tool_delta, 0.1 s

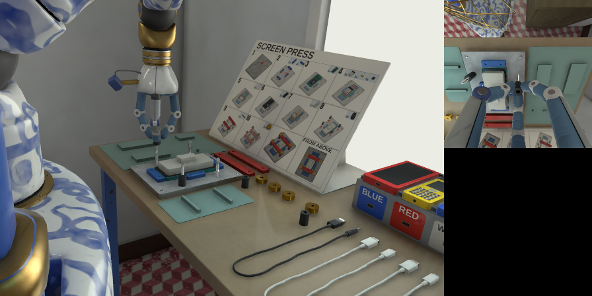R -124 275 809, 0 100 0, -8 0 100, 11, tips 0 -14 146, 12 7 146, -12 7 147. Base. Camera 359, 2 35 94, 100 -6 0

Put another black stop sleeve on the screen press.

R500500501500500500489t500504498i494497497m505497497
